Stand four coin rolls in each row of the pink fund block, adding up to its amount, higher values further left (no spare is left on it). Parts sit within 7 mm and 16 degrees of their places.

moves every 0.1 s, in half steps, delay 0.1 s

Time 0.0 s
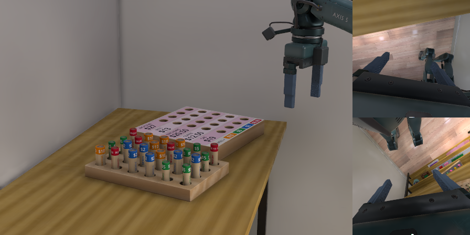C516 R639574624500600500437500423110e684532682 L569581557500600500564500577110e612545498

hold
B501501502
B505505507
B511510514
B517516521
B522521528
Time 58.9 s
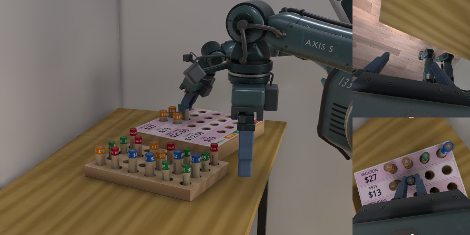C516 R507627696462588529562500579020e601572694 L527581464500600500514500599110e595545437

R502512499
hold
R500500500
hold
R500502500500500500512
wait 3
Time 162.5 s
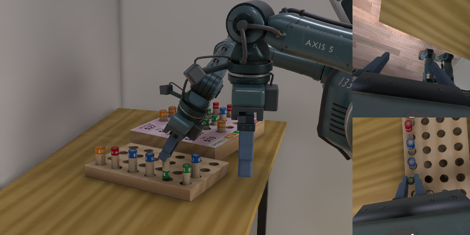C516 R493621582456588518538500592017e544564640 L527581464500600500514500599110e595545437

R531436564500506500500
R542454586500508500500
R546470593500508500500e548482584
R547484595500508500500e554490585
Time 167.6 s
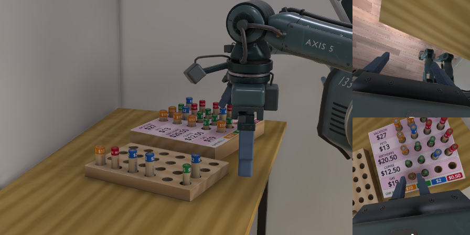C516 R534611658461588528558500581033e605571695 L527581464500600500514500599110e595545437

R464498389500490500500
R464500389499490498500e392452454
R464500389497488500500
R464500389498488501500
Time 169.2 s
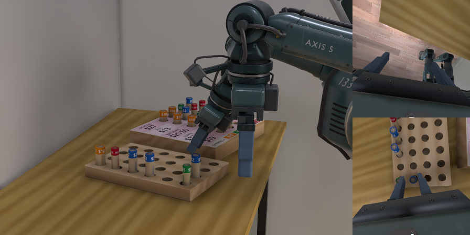C516 R510620586456588519538499592033e548560648 L527581464500600500514500599110e595545437

hold
R501516502
R502532503
R502540503
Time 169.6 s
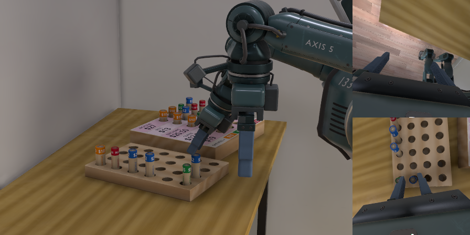C516 R511621586456588519538500592033e548561648 L527581464500600500514500599110e595545437

R501536502
R500528500e497506500
R500514500
R500504500
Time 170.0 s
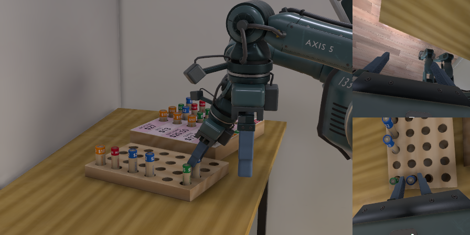C516 R511629586456588519538499592033e547564648 L527581464500600500514500599110e595545437

hold
R500500500500500500467
hold
hold
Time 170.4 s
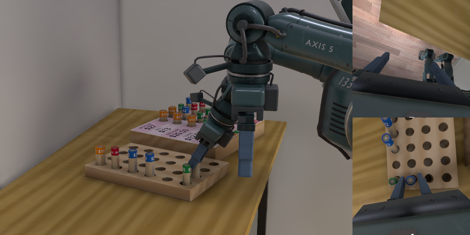C516 R511629586456588519538499592032e547564648 L527581464500600500514500599110e595545437

hold
hold
hold
R500490500
R500470500
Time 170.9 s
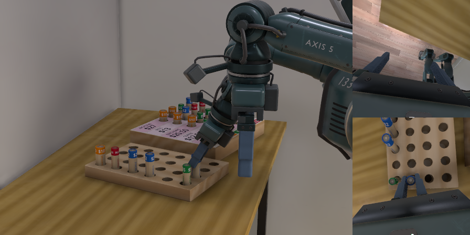C516 R511629586456588519538499592020e547564648 L527581464500600500514500599110e595545437

R501446502
R501426504
R508422524500502500500
R518430554500504500500
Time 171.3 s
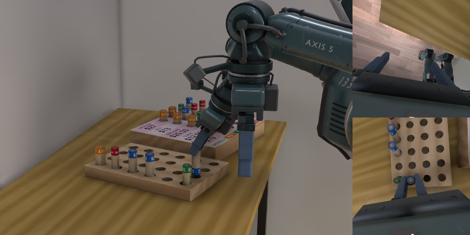C516 R511619587456588519538500592020e549559649 L527581464500600500514500599110e595545437

R528446579500506500500
R533464593500508500500
R535478599500508500500e567498585
R536486601500508500500e573502580
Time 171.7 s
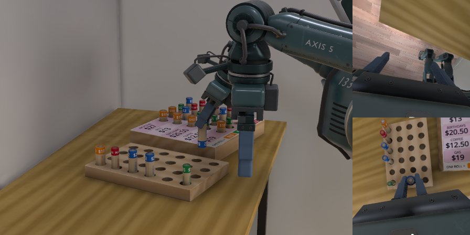C516 R516607601456588520542500591020e559555663 L527581464500600500514500599110e595545437

R535490602500510500500
R535494602502510499500
R536498601502508499500
R537498602502508499500
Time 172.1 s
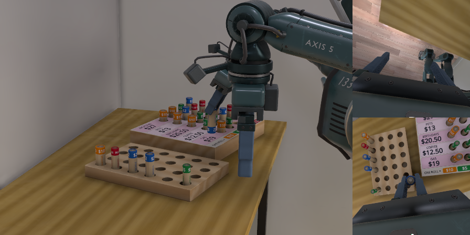C516 R525605625458588523548500588020e580559683 L527581464500600501514499599110e595545437

R536498603501508502500
R536498603501510502500
R537498602500510500500
R537498602502508499500
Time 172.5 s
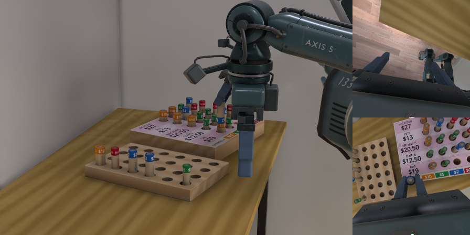C516 R532605644459588525552500585020e596566692 L527581464500600501514499599110e595545437

R536498603502508499500
R536500603502510499500
R536504601500510500500
R537508602501508502500
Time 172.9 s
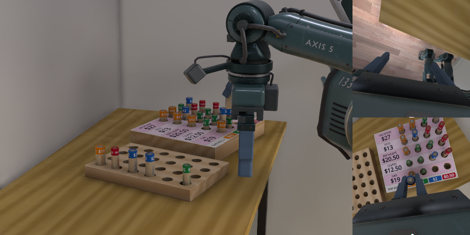C516 R539605665461588527558500582020e616576696 L527581464500600501514499599110e595545437

R533516590501508502500
R526528571502506499500e557536489
R515534544502504499500
R506532518
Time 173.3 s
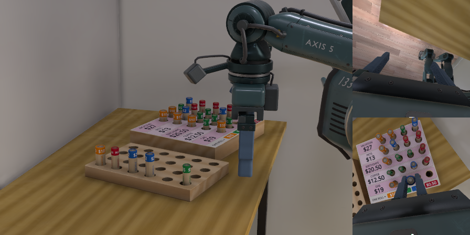C516 R546609684462588529562500579020e632585695 L527581464500600500514500599110e595545437

R502524503
hold
hold
hold
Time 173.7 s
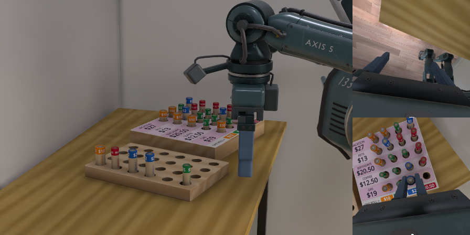C516 R547614686462588530562500578020e635587694 L527581464500600500514500599110e595545437

R500500500
R500502500
R502516499
R503530498
R503536498
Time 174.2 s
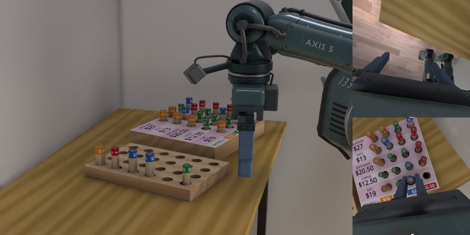C516 R547617686463588530562500578020e636587694 L527581464500600500514500599110e595545437

R502534499
R500540497
R499546498
R500540500
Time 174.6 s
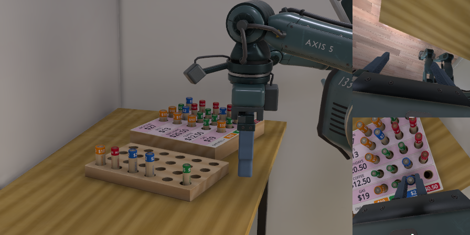C516 R547626686463588530563500578020e638587693 L527581464500600500514500599110e595545437

R500526500
R502512499
hold
hold
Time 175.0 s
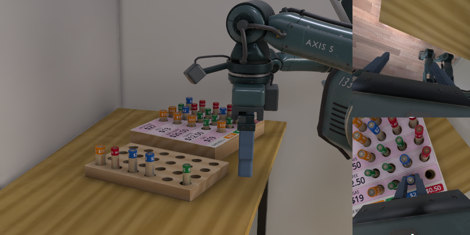C516 R547629686462587531563500578020e639587693 L527581464500600500514500599110e595545437

R500500500500500500500
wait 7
R500500500500500500512
hold
hold
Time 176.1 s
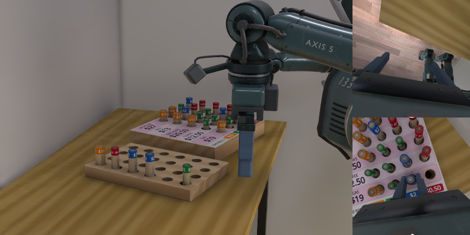C516 R547629686462587531563500578029e639587693 L527581464500600500514500599110e595545437

hold
hold
R500488500
R499470498499500498500
R494446495
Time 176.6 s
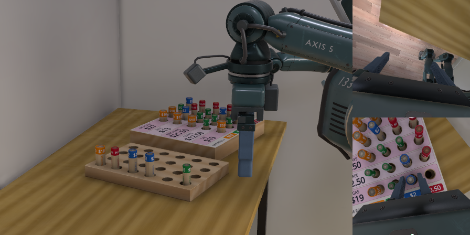C516 R547628686462587531563500578032e639587693 L527581464500600500514500599110e595545437

R489424488
R472426466500496500500
R450448437500494500500
R434472420500492500500
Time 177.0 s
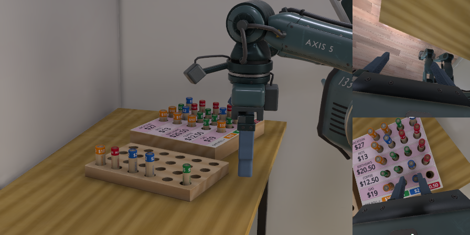C516 R543613681462588529561500579032e627582696 L527581464500600500514500599110e595545437

R428490412500492500500
R426498408500492500500
R427502410500492500500e385452481
R427500410498492501500
